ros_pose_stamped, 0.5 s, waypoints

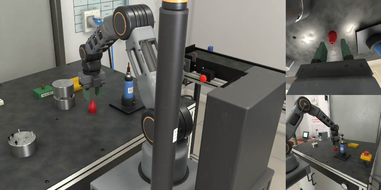R 526 -105 78, 3 -1 -100, -23 -97 1, 41. Base. Camera -399 625 660, 59 -67 -44, -74 -67 3
pose: {position: {x: 0.5263, y: -0.1045, z: 0.0780}, orientation: {x: 0.993, y: -0.113, z: 0.017, w: 0.005}}
gripper: {position: 0.0408}
base: {forward: 0.0000, left: 0.0000, turn_left: 0.000}

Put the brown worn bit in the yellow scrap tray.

pose: {position: {x: 0.4587, y: -0.1976, z: 0.2283}, orientation: {x: 0.939, y: -0.241, z: 0.236, w: 0.062}}
gripper: {position: 0.0287}
base: {forward: 0.0001, left: 0.0000, turn_left: 0.000}
